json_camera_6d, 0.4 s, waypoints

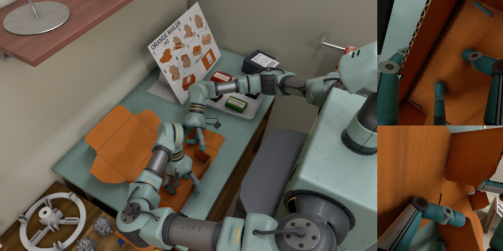R 7 99 1118, -15 99 -7, -61 -15 -78, 142, tips 0 29 106, 97 56 127, -97 55 127. L -13 211 1015, 19 76 62, -87 42 -26, 74, tips 0 46 146, 43 -26 153, -33 -20 143. Base. Camera 933, -1 -64 -76
{"right": {"position": [0.007, 0.099, 1.118], "rotation": [0.778, 0.081, -0.623, -0.609, -0.147, -0.780], "gripper": 0.142, "thumb": [0.000, 0.029, 0.106], "index": [0.097, 0.056, 0.127], "middle": [-0.097, 0.055, 0.127]}, "left": {"position": [-0.013, 0.211, 1.015], "rotation": [0.456, 0.490, -0.743, -0.870, 0.421, -0.257], "gripper": 0.074, "thumb": [0.000, 0.046, 0.146], "index": [0.043, -0.026, 0.153], "middle": [-0.033, -0.020, 0.143]}, "base": [0.000, 0.000, 0.000]}

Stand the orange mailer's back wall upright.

{"right": {"position": [0.022, 0.109, 1.111], "rotation": [0.852, 0.263, -0.453, -0.440, -0.112, -0.891], "gripper": 0.142, "thumb": [0.000, 0.029, 0.106], "index": [0.098, 0.056, 0.126], "middle": [-0.098, 0.059, 0.125]}, "left": {"position": [-0.012, 0.222, 1.021], "rotation": [0.447, 0.471, -0.760, -0.871, 0.423, -0.250], "gripper": 0.079, "thumb": [0.000, 0.047, 0.147], "index": [0.041, -0.024, 0.154], "middle": [-0.041, -0.024, 0.146]}, "base": [0.000, 0.000, 0.000]}
